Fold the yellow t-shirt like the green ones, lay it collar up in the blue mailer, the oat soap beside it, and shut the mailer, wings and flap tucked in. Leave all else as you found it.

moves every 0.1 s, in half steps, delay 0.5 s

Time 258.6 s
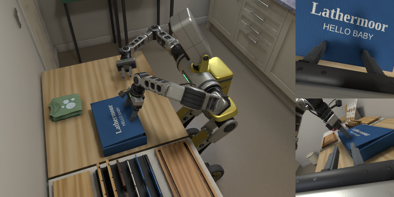C546 R464732511508505400402517493030e505729622 L468745456467594489467500594090e537677414

L500510500
L500510500
L500510500
L500510500
L500508500
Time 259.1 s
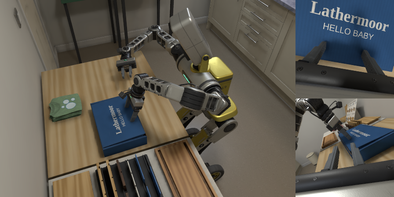C546 R464732511508505400402517493030e505729622 L469747456467594489467500594090e537677414

L500508500
hold
hold
L500504500
hold
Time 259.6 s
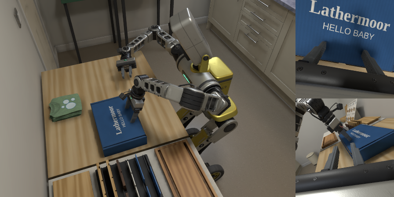C546 R464732511508505400402517493030e505729622 L469749456467594489467500594090e536678414

hold
R500500500502502496506 L500500500
R500498500503504495511 L500498500500500500503
R501496503505506494500 L500494500500500500503
R501496503505506494505 L500490500
R503494504504506493500 L500486500
R503492504504506493506 L500484500
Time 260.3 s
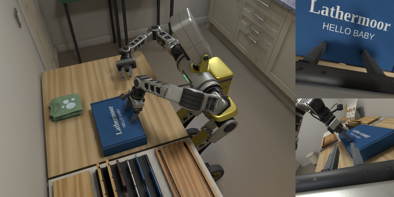C546 R464732511507505400402518494041e505729622 L469750456467594489467500594092e536678414

R503490504505506494500 L500482500
R503490504505506494505 L500482500500500500503
R504490504505506494500 L500482500
R504490504504506496505 L500482500
R504490506503504495500 L504480497
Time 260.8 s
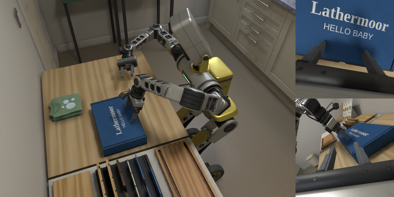C546 R464731512502509400403524500052e508728623 L469747456467594488467500594093e537677414

R504488506504504493506 L509478496501500498500
R506486505505506494500 L514476494502500496500
R506486505505506494505 L521474490502500496503
R505488507505506494500 L530472486
R505488507505506494505 L537470485501500498503
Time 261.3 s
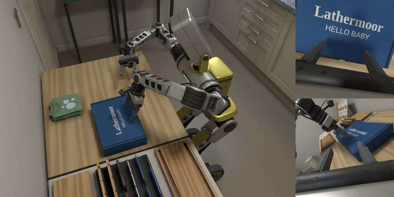C546 R465728513497513401405529507062e510726625 L469742456467594489467500594096e538676414

R505486507504506493500 L540468482
R504486504504504493506 L543466481500500496500e540488482
R504486504505504494500 L544466480e542490483
R504488506504506496505 L547468479502500496503e544496480
R504490506504506496500 L548468480502500496500
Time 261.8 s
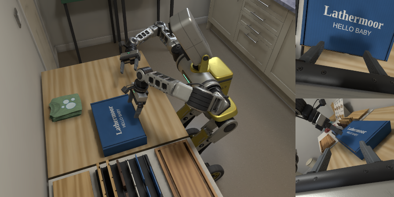C546 R467724515493519402407535514078e513725626 L476734453470595490467499594101e545674410

R504488504504506493505 L547468479
R504490504504506493500 L546470481499500497500
R504490504505506494506 L543472481500500496503
R503490504505506494500 L540474482
R503492504505504494505 L536476482502500496500
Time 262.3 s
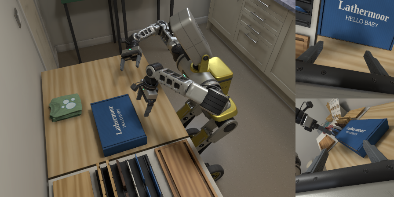C546 R468721517489523403410539520089e515723627 L488725447472596491467499594104e557673404

R503494504504504493500 L530480486e519512485
R501496503504506493505 L525484490502500496503
R501496503505506494500 L518490491
R502498501504506496500 L512494495499500497500
R500500500 L505498498
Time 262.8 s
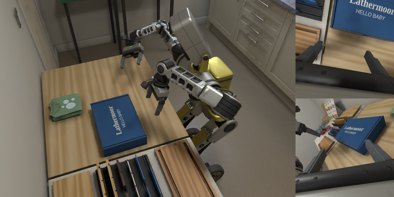C546 R469718518485529405414544527105e516723627 L501717442475596492467499594107e567674399

hold
hold
hold
hold
hold
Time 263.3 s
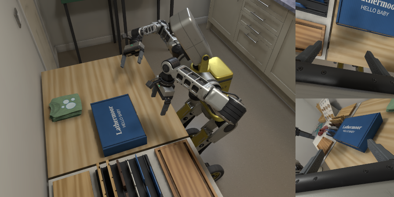C546 R469717518482533407418547532110e516723627 L505715441477597492467500594110e570676397

hold
hold
hold
hold
hold
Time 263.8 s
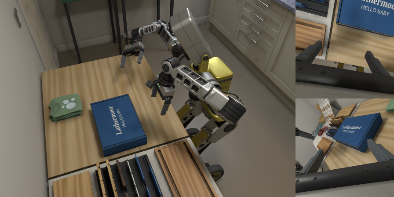C546 R469717518482533407418547532110e516723627 L504715441477597492467500594110e570676397

hold
hold
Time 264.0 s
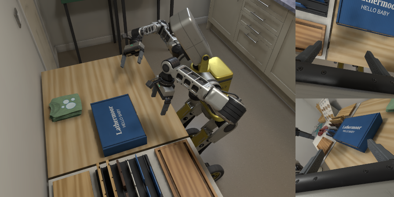C546 R469717518482533407418547532110e516723627 L504715441477597492467500594110e569676397

hold
hold
hold
hold
hold
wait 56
done
